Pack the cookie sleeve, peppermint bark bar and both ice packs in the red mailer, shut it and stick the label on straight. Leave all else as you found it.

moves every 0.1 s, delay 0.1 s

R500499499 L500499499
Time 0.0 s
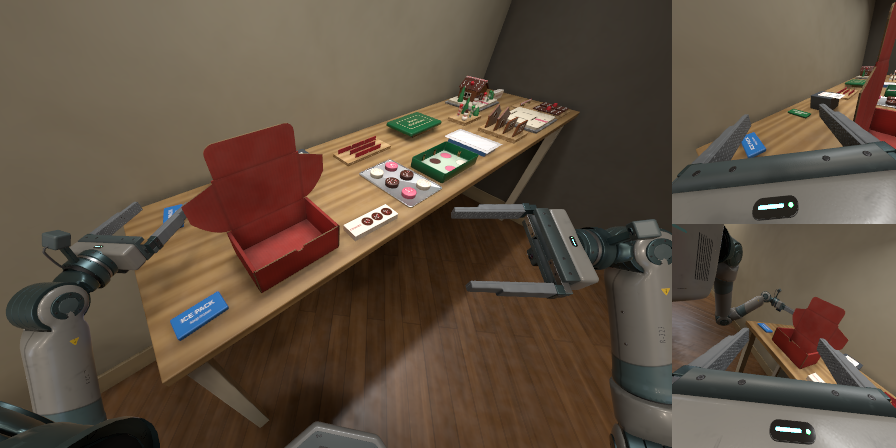C544 R554582322401507509507474596128e625634253 L398596368515507599599491486128e400652243

R500497499 L500497499
R500492499e500493501 L500492499e500493501
R500484499e500484500 L500484499e500484500
R500475499e500476501 L499475499e500476501
R500468498e501471503 L499468499e498472504
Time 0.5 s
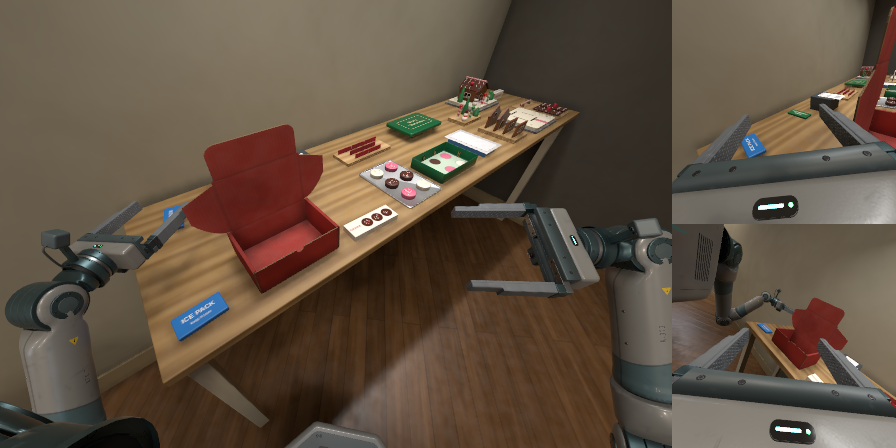C544 R554582322401507509507474596128e625633253 L398596368515507599599491486128e399652243

R500466499e501470503 L499466499e498472505
R500467499e501470503 L500466499e498471504
R500469499e500471501 L500470499e500472502
R500471499e500472500 L500471499e500472500
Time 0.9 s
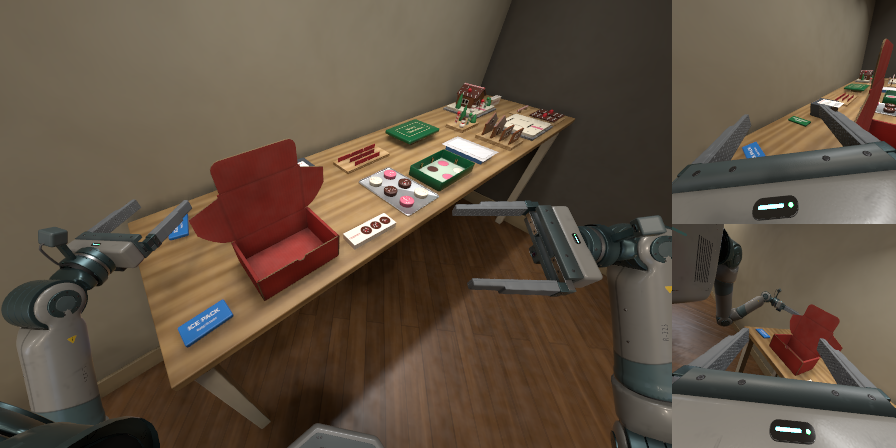C544 R555580322401507509507474596128e625633254 L398594368515507599599491486128e399651244

R500471499e500472500 L500471499e500472500
R499471499e500472500 L500471499e500472500
R499472499e499472500 L500472499e501472500
R499472499e499472500 L500472499e501472500
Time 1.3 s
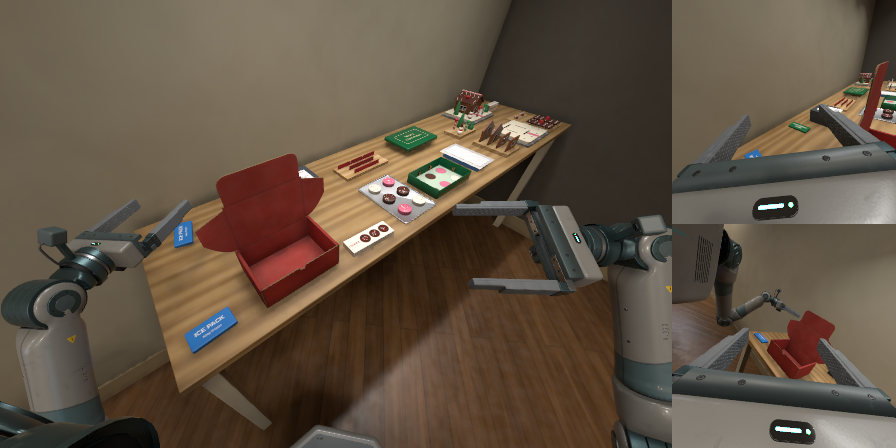C544 R554580322401507509507474596128e625633254 L398594368515507599599491486128e398651244

R500474499e499473499 L500473498e502472499
R500478499e498475497 L500477498e504473496
R500485498e498482497 L500485499e504481496
hold
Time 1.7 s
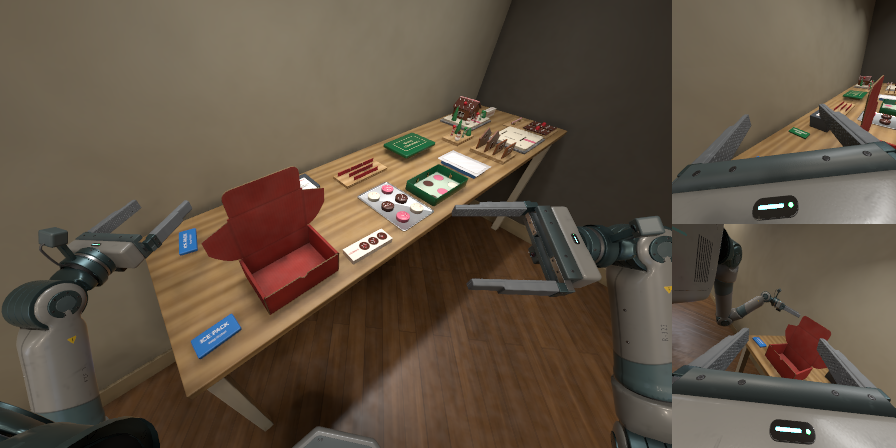C544 R554581322401507509507474596128e625633253 L398595367515507599599491486128e399651243

hold
hold
hold
B501498503
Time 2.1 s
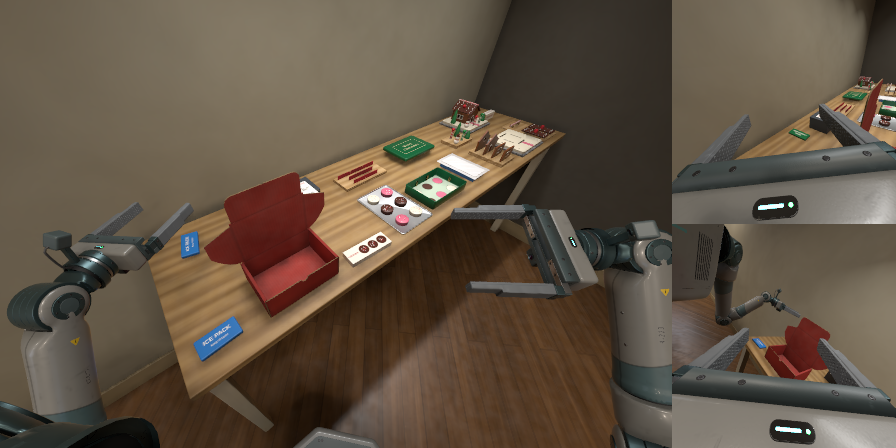C544 R554582322401507509507474596128e625634252 L398596368515507599599491486128e400652243

B502494509
B505487519
B507481530
B510474540
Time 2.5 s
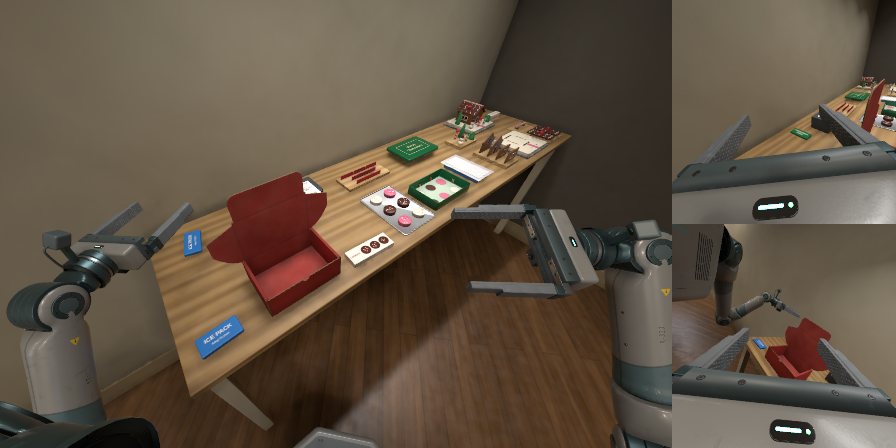C544 R555582322401507509507474596128e626634253 L398596368515507599599491486128e401652243

B512469548
B515464556
B517459564
B519455571
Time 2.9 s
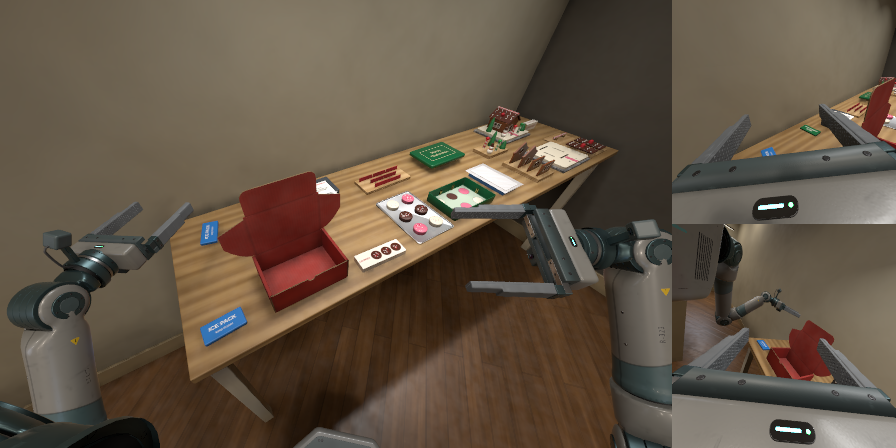C544 R554582322401507509507474596128e625634253 L398596368515507599599491486128e400652243

B521452576
B522450581
L500499499 B523448584
B524446585
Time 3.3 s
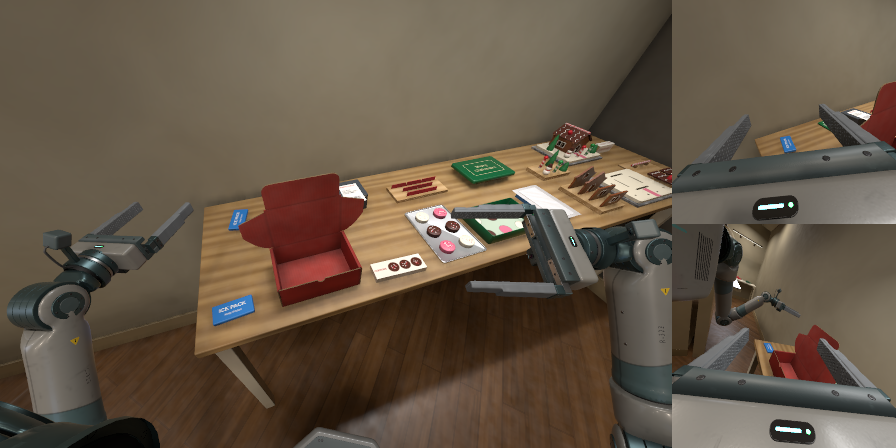C544 R554582322401507509507474596128e625634253 L398596368515507599599491486128e400652243

B524446585
B524446585
B523448584
B522450580
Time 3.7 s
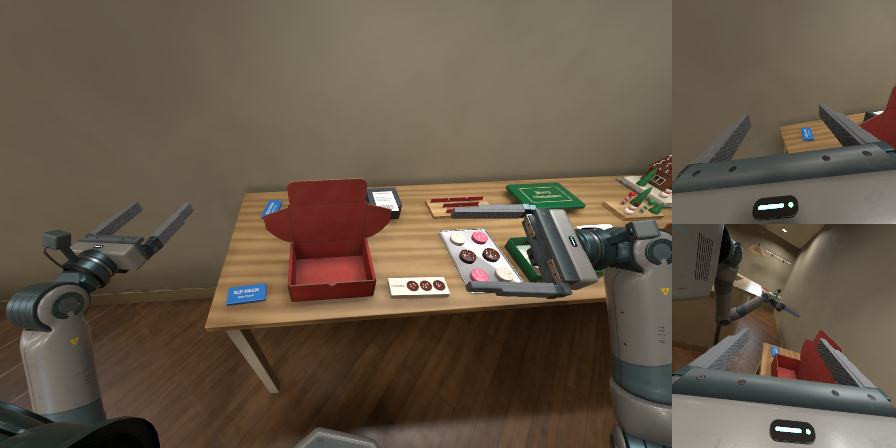C544 R554582322401507509507474596128e625634253 L398596368515507599599491486128e399652243

B520453576
B519456570
B517459564
B515464556
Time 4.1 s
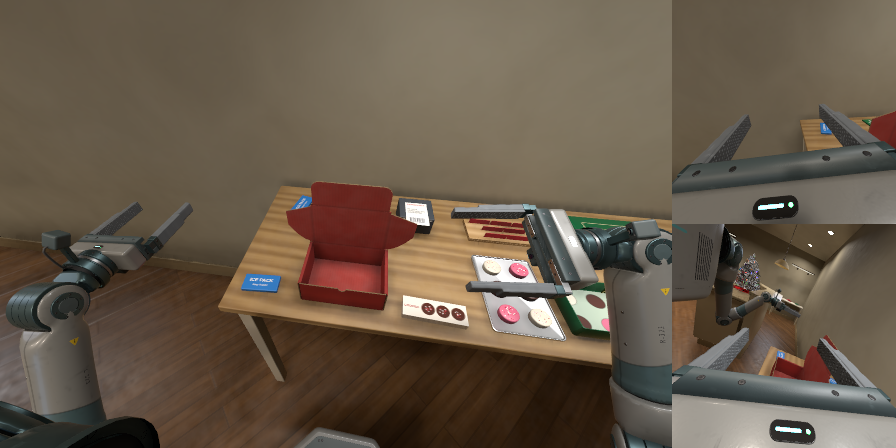C544 R554582322401507509507474596128e625634253 L398596368515507599599491486128e399652243

B512469548
B510475539
B507481530
B505488520
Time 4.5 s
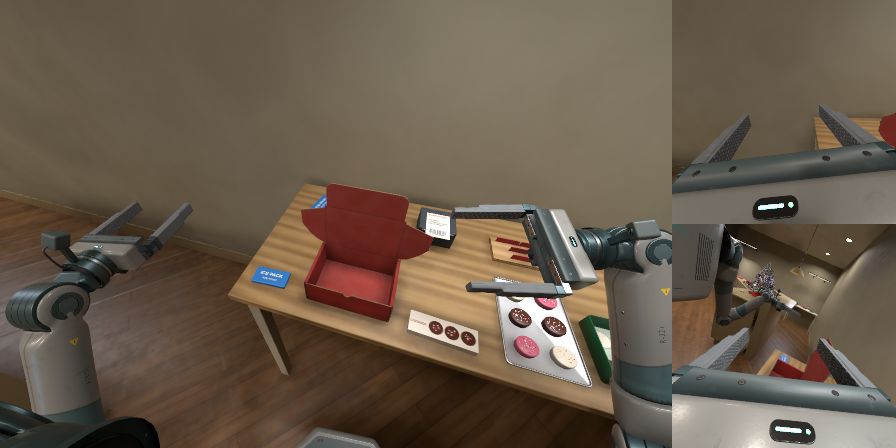C544 R554582322401507509507474596128e624633252 L398596367515507599599491486128e399652242

B502495509
hold
hold
hold
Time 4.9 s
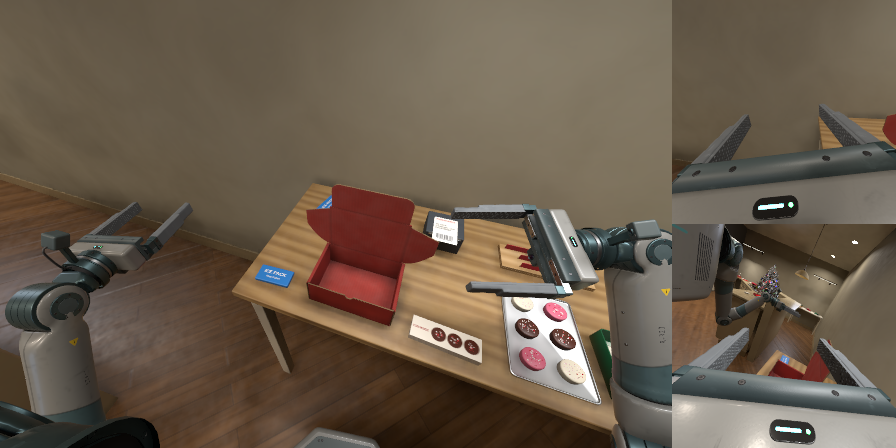C544 R554582322401507509507474596128e624634252 L398596367515507599599491486128e399652242

hold
hold
R504512498498502496460 L509504507497502500460
R506526496495505491460 L518510515494504499460
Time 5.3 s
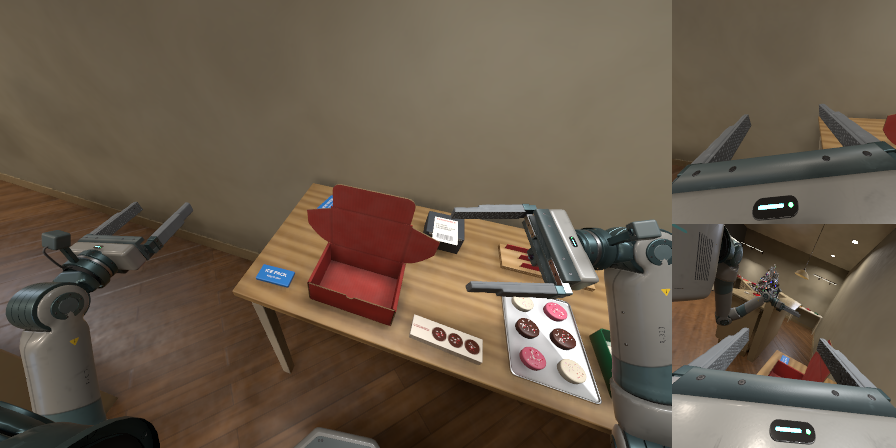C544 R554582322401507509507474596128e625634252 L398596368515507599599491486128e399652243

R511544494492508485460 L531517526490507499460
R515557493489511480484 L541522533488509499480
R518565492488512477500 L547525538486510499500
R520569491487513476500 L549527539485511499500
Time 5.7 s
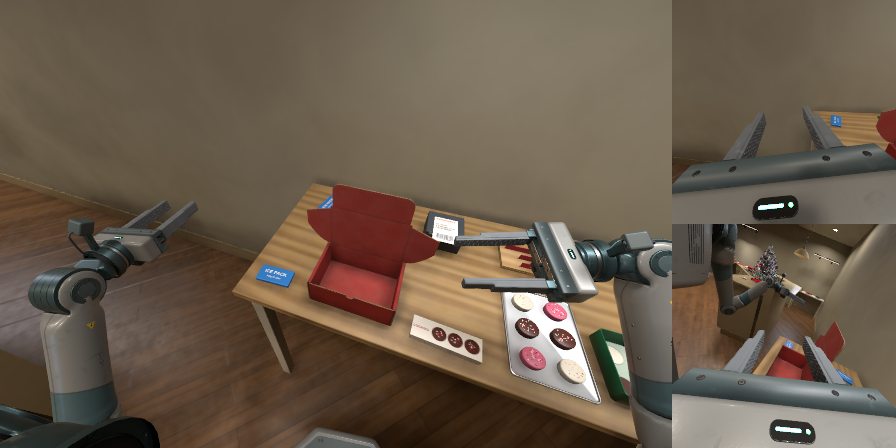C544 R557594321403521515511480597072e630632244 L406601375521515597597489481070e399651251

R520570490487513476500e519487465 L549527540484511499500
R521570490487513475500e516488469 L549527539484511499500
R521569489486513475500 L548527539485510500500
R522569489487513475500 L549527539486510502500
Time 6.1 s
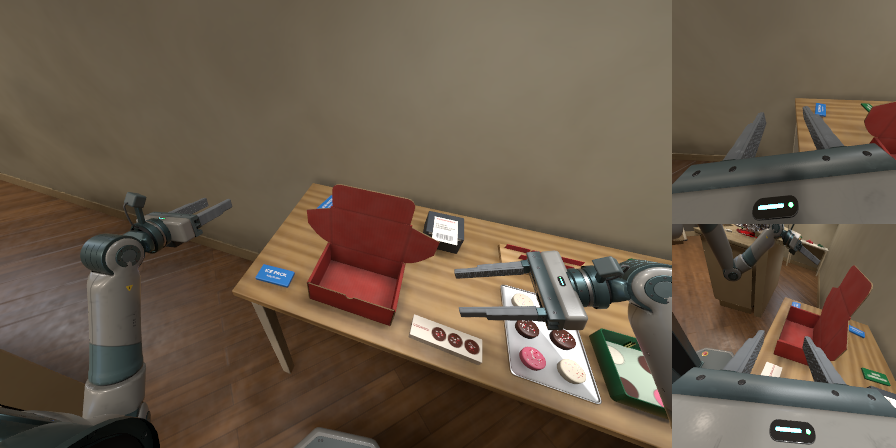C544 R563616318415548523521491597072e636628232 L422610388532531589594483472070e399649268

R522567489487512476500 L549527539487509503500
R522564489488512477500 L548526539488509505500
R519553491489510480500 L548526538489508506500
R515540492492508485500e499501498 L547526539490508508500
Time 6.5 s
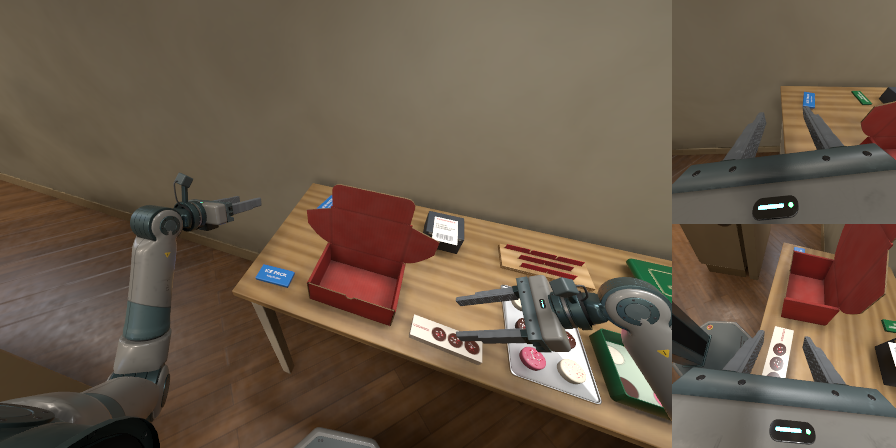C544 R570639315435572525533498594072e640625225 L438619401540545580592481465070e402645284

R509523495495505491500e498502501 L547526538491507509500
L547526539491507509500
R501503498 L547526538492507510500e533481546
R500500498500500499500 L547526538492507510500e536479546
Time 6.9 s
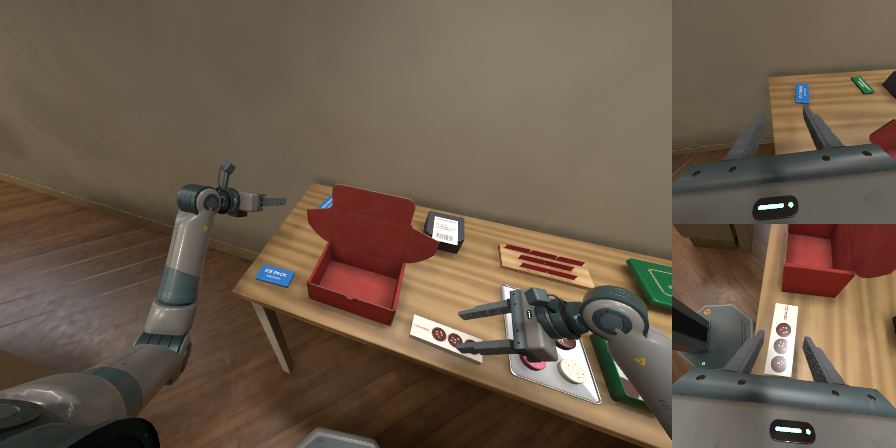C544 R574649313447581523540500592072e639625223 L454628414542557571590486459070e409640300

L547525538492506511500
L547525538492506510500
R499499499 L547525538492506510500
L546525538492507510500
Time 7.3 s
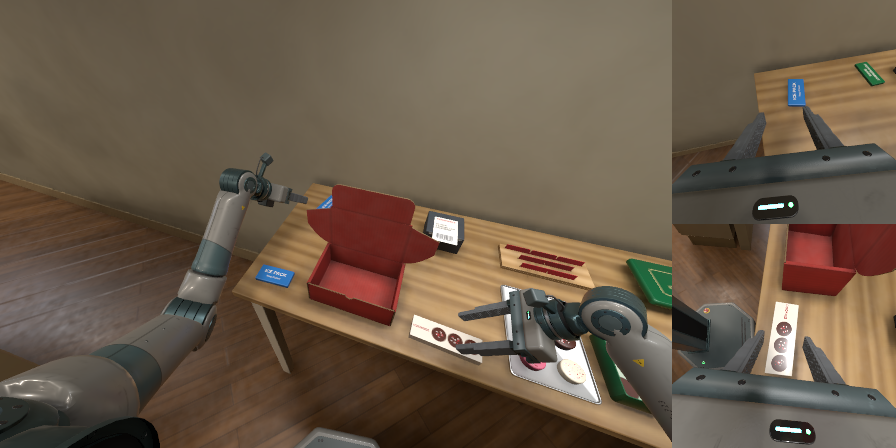C544 R574649312447582523540500592072e639625223 L469637426539568562588492453070e421633314

L546525538492507510500e535458545
L544523536493507510500e531452545
L536519530494505508500e525454539
L527514523496504506500e523462529
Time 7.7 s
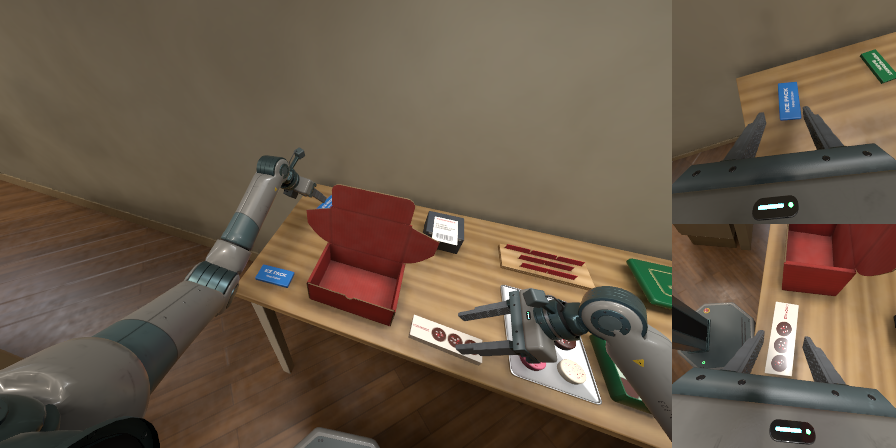C544 R574649312447582523540500592072e639625223 L484645439535578552585497447070e432620328

L515508513498502504500
hold
hold
hold
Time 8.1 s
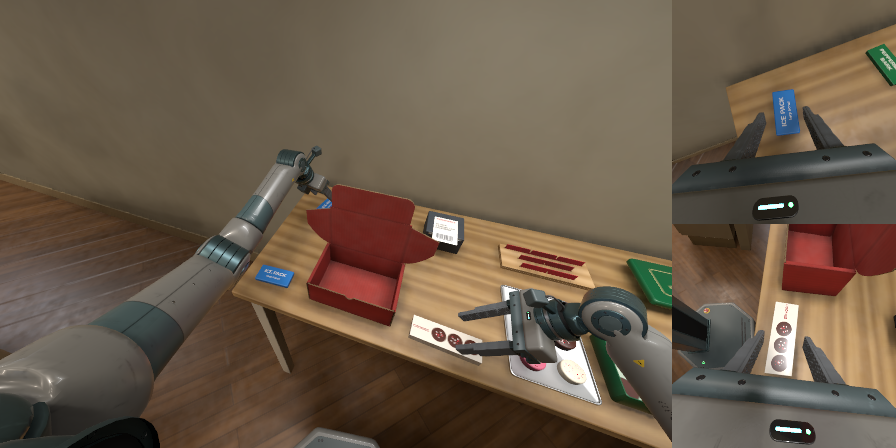C544 R574650312447582523540500592072e639625223 L491649445532582548583500444070e437611335

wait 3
R498499499 L499498499
R498498499 L498498499
hold
hold
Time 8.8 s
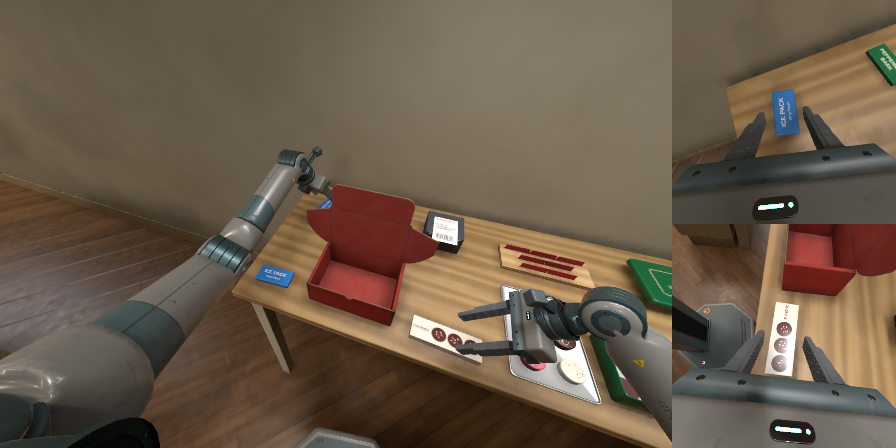C544 R574650312447582523540500592072e639625223 L492649445532582548583500444070e437611335

R499499499
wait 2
R494507501
R490515503
R485523505
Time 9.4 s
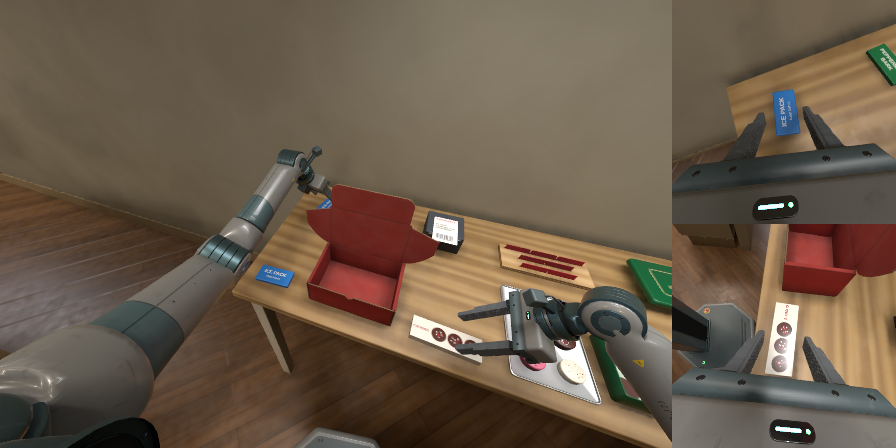C544 R574650312447582523540500592072e639625223 L491649445532582548583500444070e437611335

R485525506500500500497
R486523504500500500496
R491520503
R494517501500500500497
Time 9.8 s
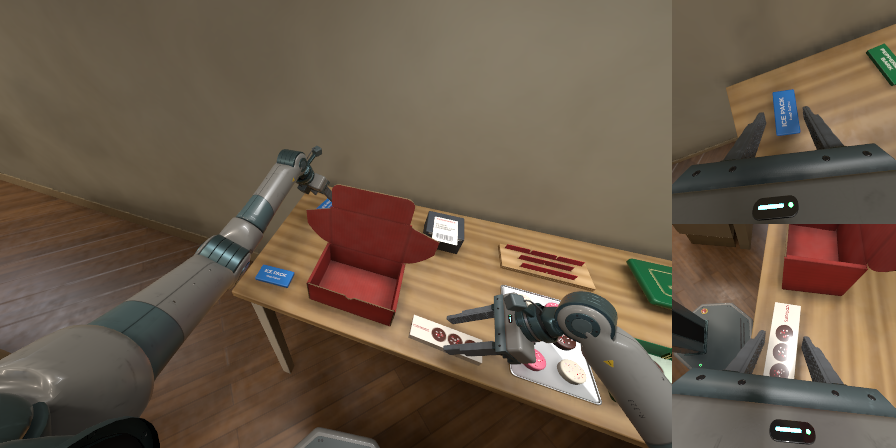C544 R569657314447582523540500592068e635629224 L491649445532582548583500444070e437611335

R497514500
R498509499500500500497
hold
R499501499500500499497
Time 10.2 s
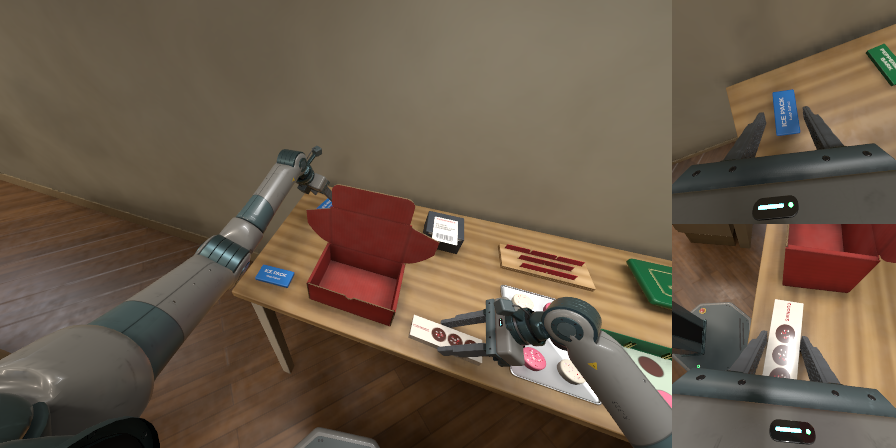C544 R568663315447582522540501592062e633631223 L491649445532582548583500444070e437611335

hold
R500499499501500500497
hold
hold
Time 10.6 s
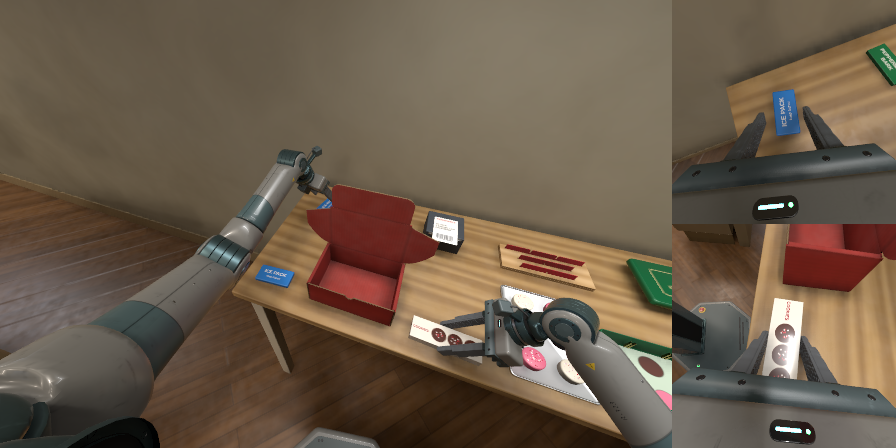C544 R568663315447582523540500592057e633631223 L491649445532582548583500444070e437611335

R499499499500500500500
hold
hold
R499487500
R499473500e504497513
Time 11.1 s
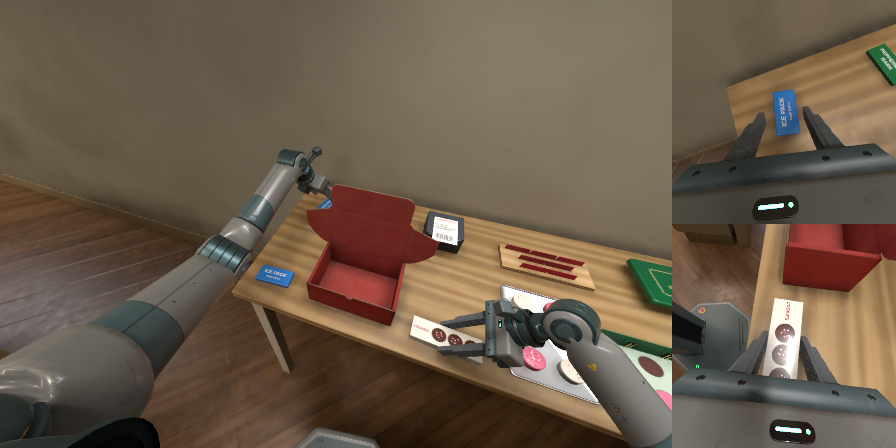C544 R568663315447582523540500592057e633631223 L491649445532582548583500444070e437611335

R497456502
R494446503
R490447505
R485454508500499500500
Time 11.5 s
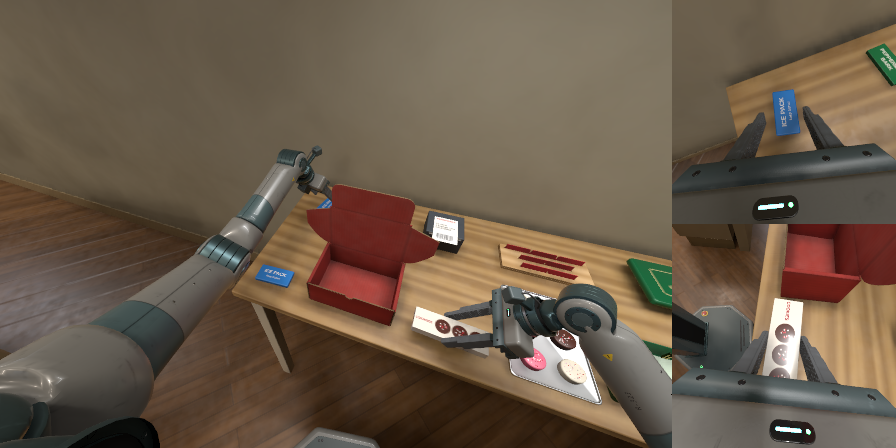C544 R567650316447582523540500592057e635629228 L491649445532582548583500444070e437611335

R474464514
R463472521500498500500
R453480528e467511564
R446486533500498500500
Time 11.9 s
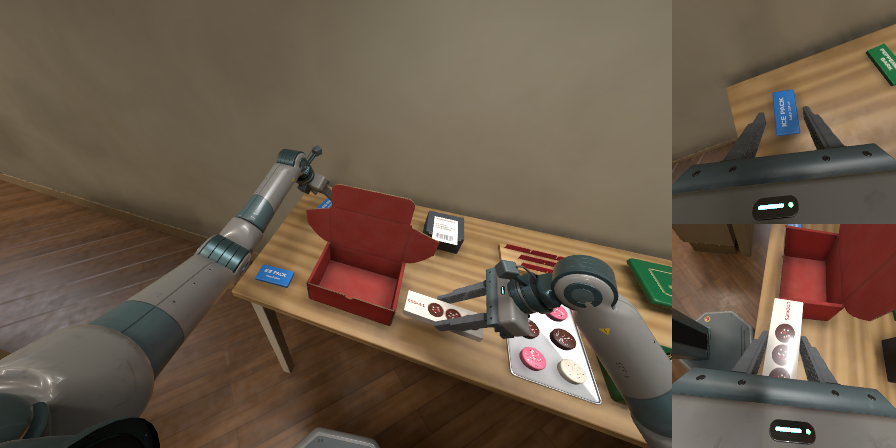C544 R559638321447582522539500592057e634628242 L491649445532582548583501444070e437611335

R443491535
R441495535500498500500
R442497535
R442498535501498501500e450506550
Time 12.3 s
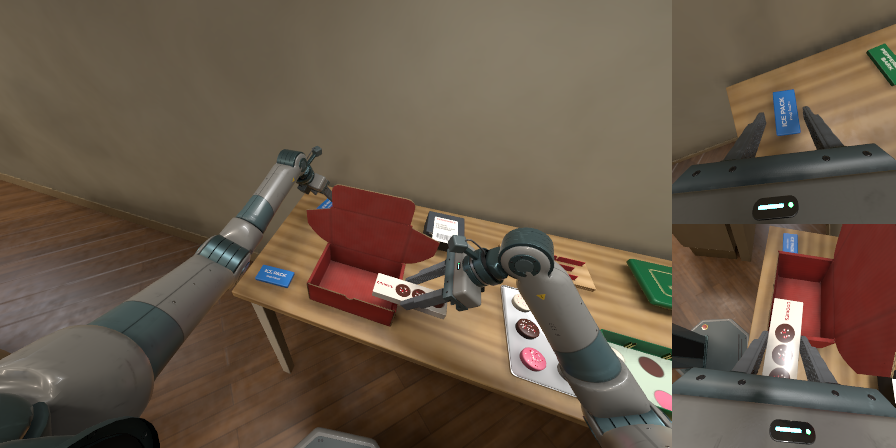C544 R541636332447582521537501593057e621632263 L491649445532582548583500444070e437611335

R443498535
R446499533501499500500
R454499528501499500500
R465499521
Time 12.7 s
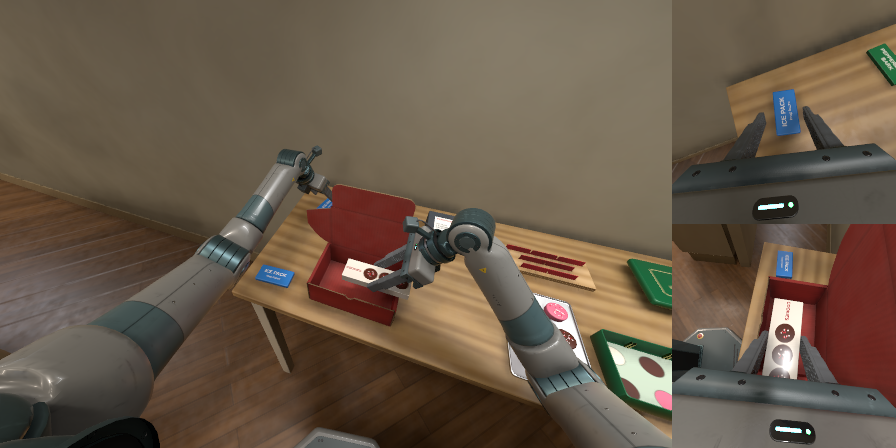C544 R523636344446582520536500593057e606633279 L491649445532582548583500444070e437611335

R480499512
R491498505
hold
hold
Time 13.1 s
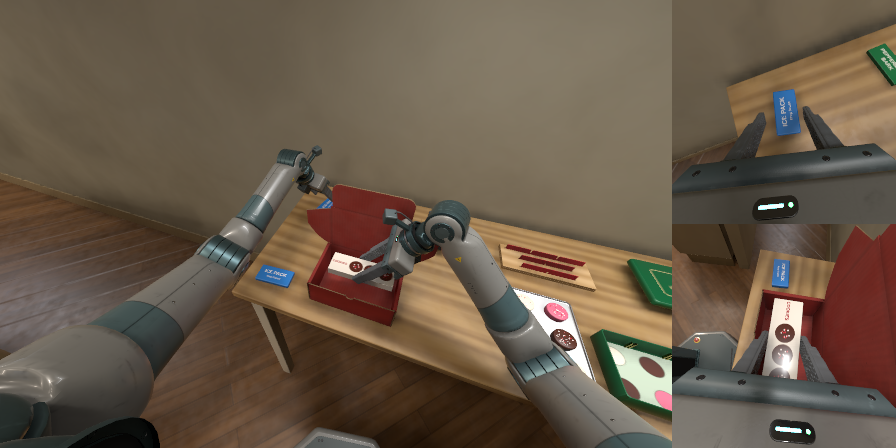C544 R516636348446582520535500594057e598632285 L491649444532582548583500444070e438611335

hold
hold
hold
R501499498
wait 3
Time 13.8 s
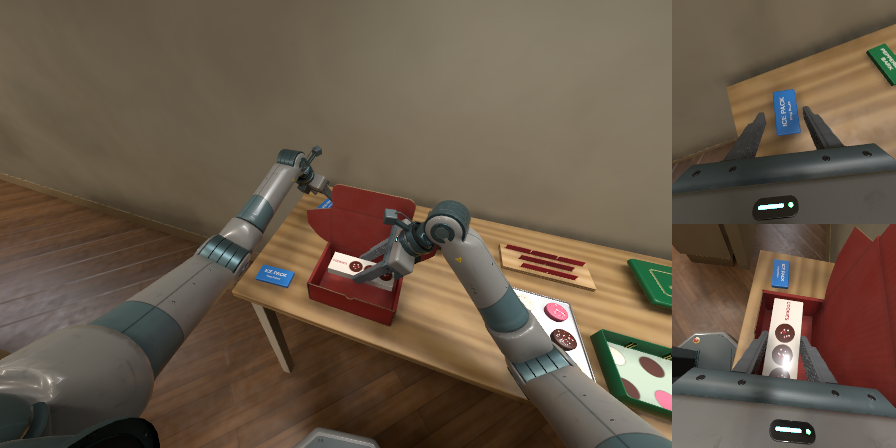C544 R516636348446582520535500594057e598632285 L491649445532582548583500444070e437611335

hold
R499509499 L504506503
R497520500 L507514507
R495536500e495515483 L511522512
R494545501e493518479 L511524514500500500497
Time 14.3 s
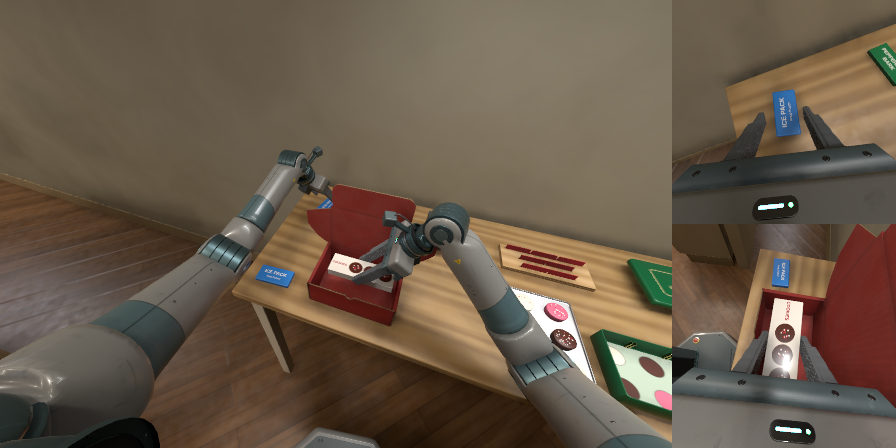C544 R516638348446582520535500594057e599633284 L493651446532582548583500444070e439610335

R494546501e493517478 L509522512500500500496
R495542500500501500500 L506519507
R496532499 L503516503500500500497
R497525499 L502513500
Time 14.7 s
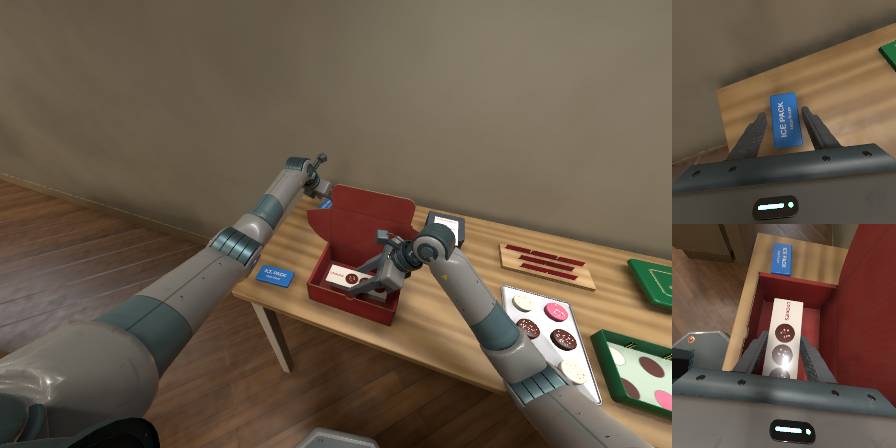C544 R514653349446582520535500594057e596638277 L495659450532582547583500444066e445607337

R499518500 L500509499501500500497
R500515500
R500510499 L500501499500500500497
R500505498500500500512
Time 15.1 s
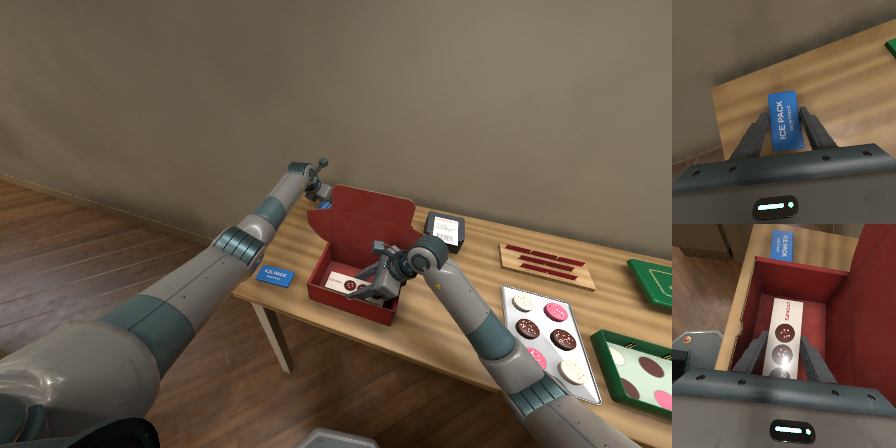C544 R513661349446582520536500593057e596641273 L496663450532582547583500444060e446607337

L500498499500500500497
R500499499
hold
hold
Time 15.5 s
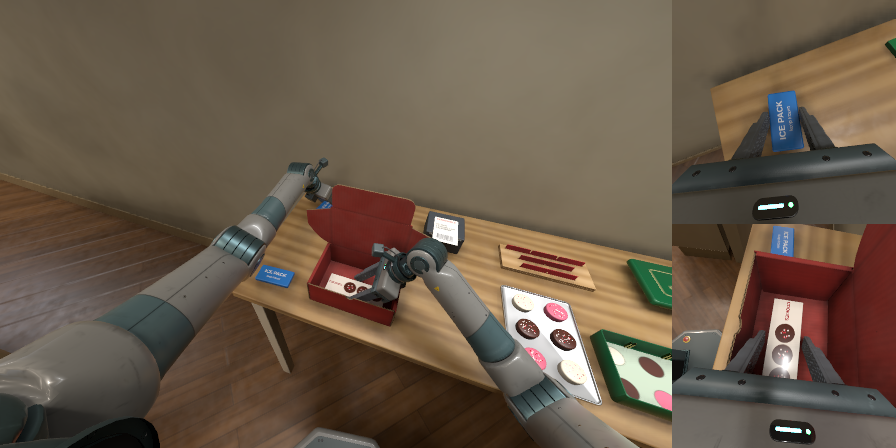C544 R513662349446582520536500593069e596641273 L496663451532582547583500444056e447606338

hold
L499498498500500500496
R500497499 L500496498500500500509
R504488498 L499486498
R510475496 L499473496
R517458493e512488511 L493458489500503500500
R522446490e515484515 L486451478500507500500
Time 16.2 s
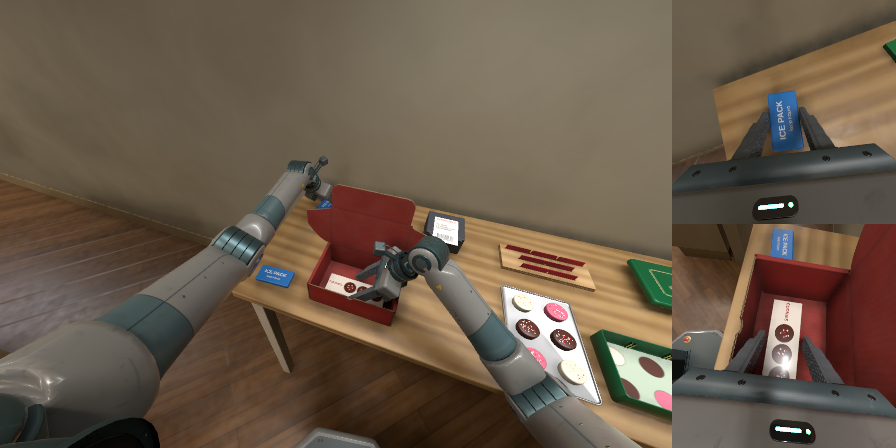C544 R514659349446582520536500593069e597640273 L496660450532582547583500444056e445606337

R523437490500501500500 L476455464500512499500
R520434491500503499500 L468463454500515499500
R514431494499506499500e522463535 L463473447500517499500
R509430497499509499497e527450541 L462477444500518500500
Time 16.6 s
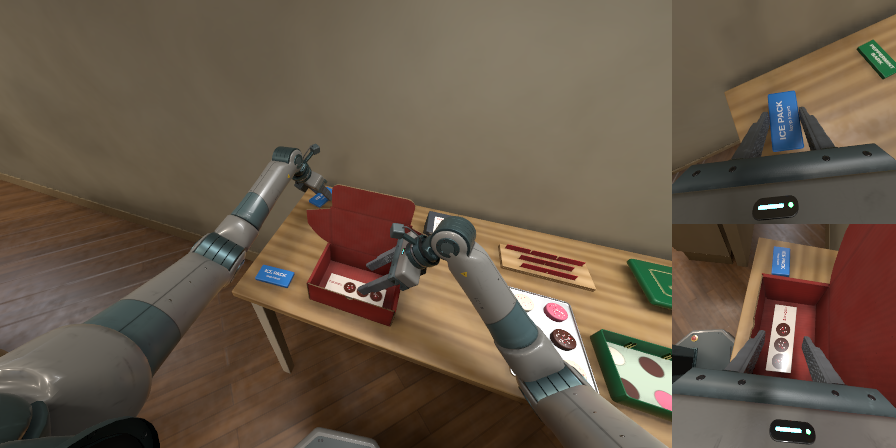C544 R521641346446582521537500593069e602634279 L489646442537582544577500436056e432610335

R505429499498511499500e530440545 L463480442499519500500
R503429500498512500497e530431545 L465482440499519500500
R502429500498513500500e525428544 L467485437499520500500
R502429500498513500500e521424541 L469488435499519500500
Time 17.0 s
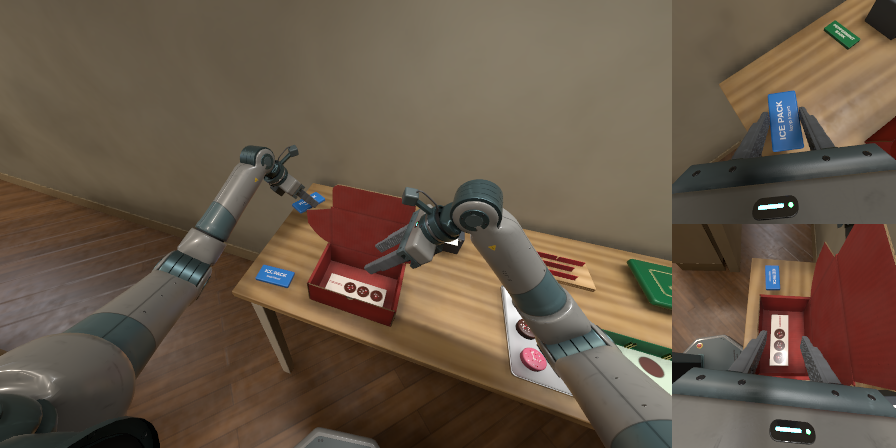C544 R524618346450583526547501588063e611617292 L478640424544582537563501422056e414616327

R501429500498513500500e516421537 L471491436499519500500
R502429501498513499500e513418533 L474493438499518500500
R505430507498514499500e512415527 L479496443499516500500e462501474
R508433515498516499500e507421522 L483497447499515500500e466501476
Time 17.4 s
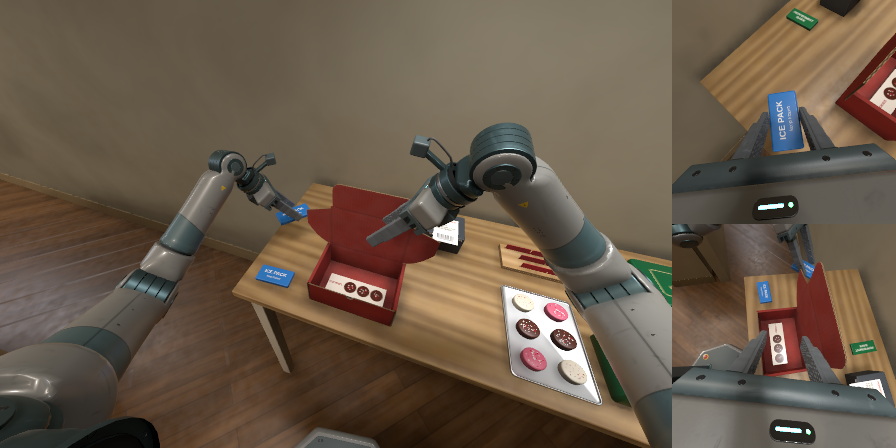C544 R524595346455584532560502580063e618591305 L468636404551582527546500411056e399619318

R514440528498517500500e508426514 L489498445500516499500e470502476
R519451540498517500500e504440509 L495499441500518499500e475504477
R524465552498517500500 L508500437500521500500e484505481
R527478559498516499500 L523499437499523500500
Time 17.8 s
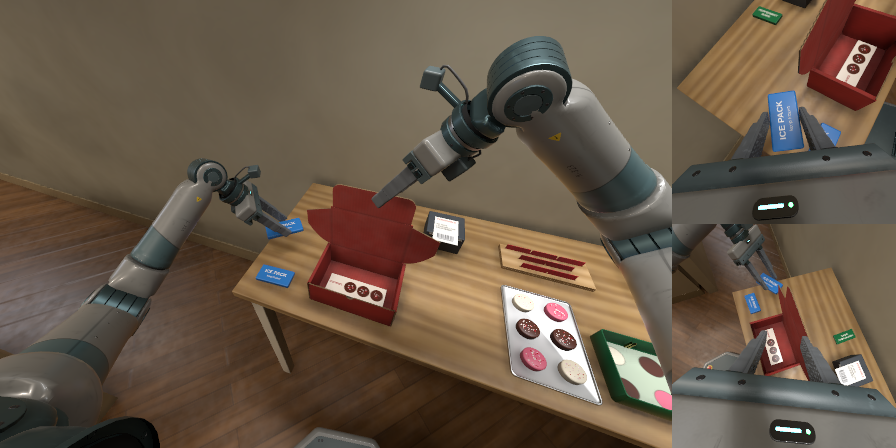C544 R528576354462585537574503568063e621566311 L463636387555582518530501405056e388619309

R529489563498515499500 L540499443499524500500
R530496565499514499500 L552499452499523500500
R530500566499514499500 L561499461499521500500
R530501565500514499500 L564498467500520500500e543509523
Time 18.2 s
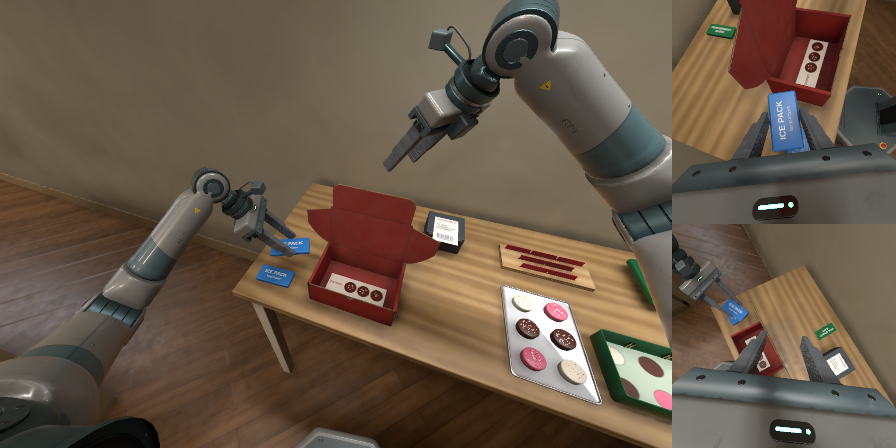C544 R537570374470587540584505554063e619559313 L473636368557582503505500400056e388621307

R529500565500514499500 L566498470500518499500
R529500565500514499500 L565498471500518499500e544502525
R529502565500514499500 L564498472500518499500e539495527
R529505564500514499500 L561498474500517500500e539493526
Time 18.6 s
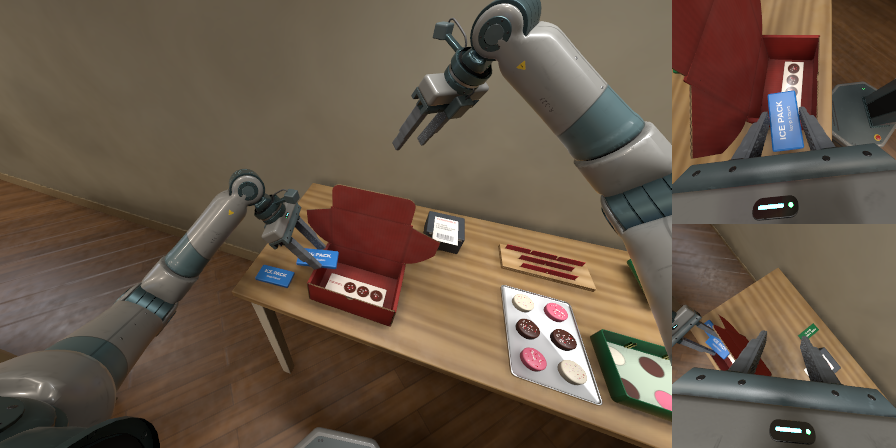C544 R546570395477588542591505540063e614555316 L493636358556582491484500401056e401624314

R528515562499515498500 L551499478500514500500
R526526557499517498500 L540499482500511500500
R522540547499518498500 L524499489
R517554535499518498500
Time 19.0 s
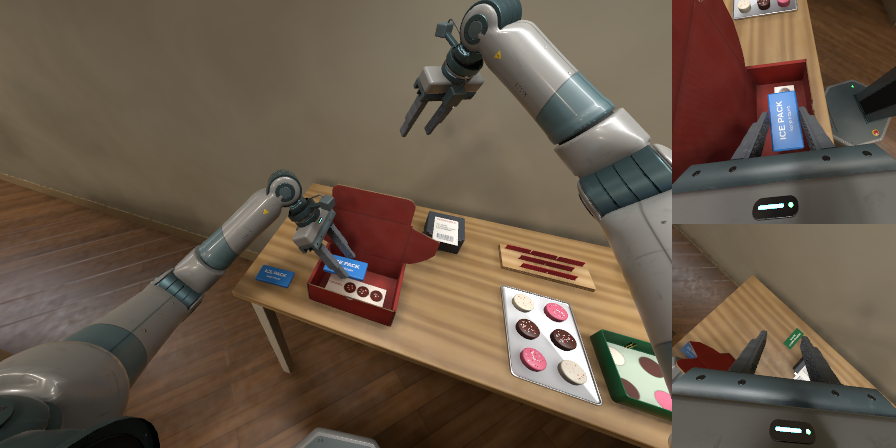C544 R555574416485589543597505524063e605551321 L511636350554582481467500406056e413622321

R511564521499516498500
R507569510499515498500
R503571503500514498500
R502571499500514499500
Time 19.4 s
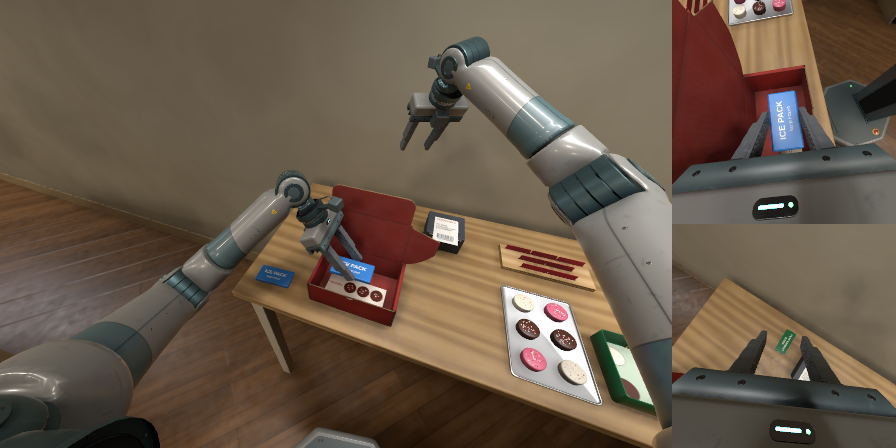C544 R560592425494590543600504506063e600558323 L514636349553582479464500407056e416622322

R502571498499514499500
R502571498499513499500
R502570498498513499500
R501570497499513499500e480538500
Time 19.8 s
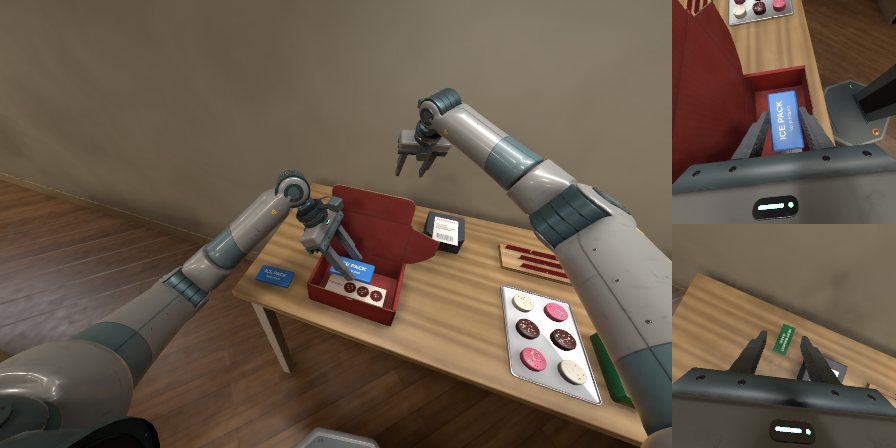C544 R561616426502590543599502490063e598570322 L514636349553582479464500407056e416622322

R501569497499513499500
R501566497499513499500
R502555498499511499500
R501542498499508499500
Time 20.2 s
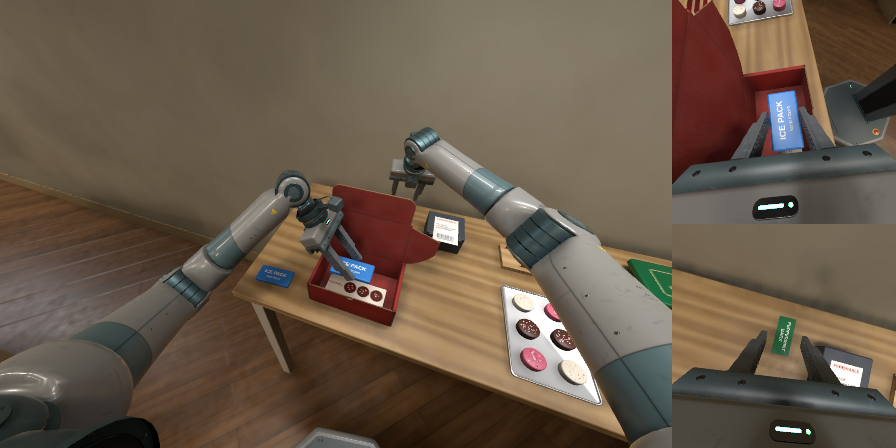C544 R562638425509591540597501475063e593582321 L514636349553582479464500407056e416622322

R501525498
R500511498500502500500
hold
hold
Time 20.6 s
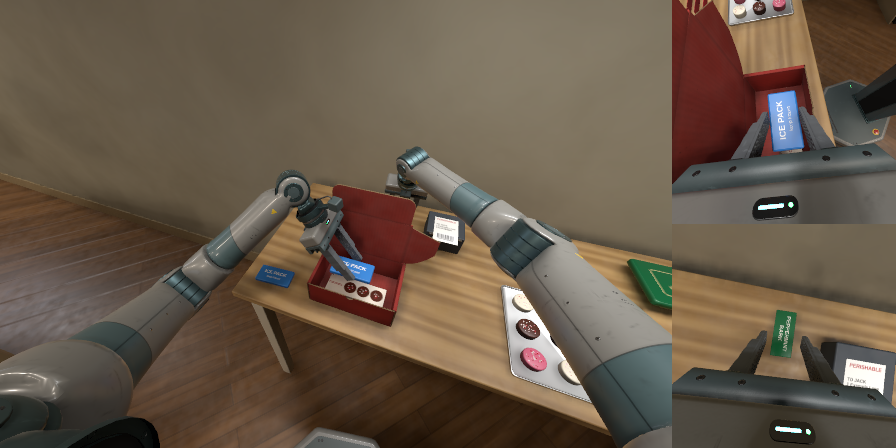C544 R562650425513591538595500468063e588587321 L514636349553582479464500407056e416622322

hold
hold
R502507503 L502511498
R504515507 L505523497
R506523511 L507537496
